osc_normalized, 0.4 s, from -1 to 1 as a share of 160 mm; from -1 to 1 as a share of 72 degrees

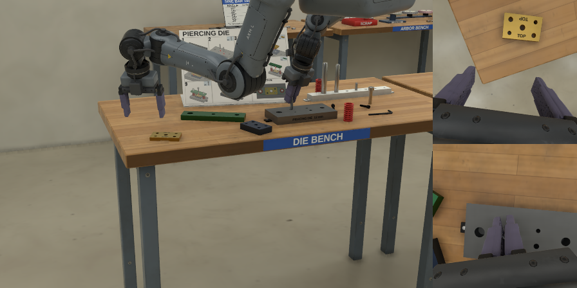R 413 -372 67, 36 -11 -92, -29 -96 0, 9. L 559 177 116, 11 -22 -97, -88 -48 1, 94. Base. Camera -628 1274 566, 61 -73 -32, -77 -64 -1

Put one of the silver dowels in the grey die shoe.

[-0.036, 0.005, -0.134, 0.000, 0.000, 0.000, 1.00, 0.000, 0.000, 0.000, 0.000, 0.000, 0.000, -1.00, 0.000, 0.000, 0.000]
